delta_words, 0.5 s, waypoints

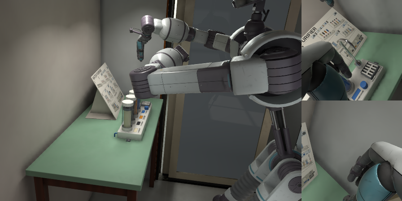R -50 319 1688, 0 100 0, -14 0 99, 32, tips 21 32 153, 30 84 155, 5 84 154. L 83 452 1482, -3 100 3, 79 5 -62, 37, tips 21 -18 153, 21 -98 155, 9 -54 93. Base. Camera 663, 2 34 94, 100 -6 0

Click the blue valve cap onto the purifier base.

R right 0 open 1t500499500i500500499m500500500 L right 33 up 11 near 43 tipaway 0 open 2t500501500i500499500m500499500 B500500500
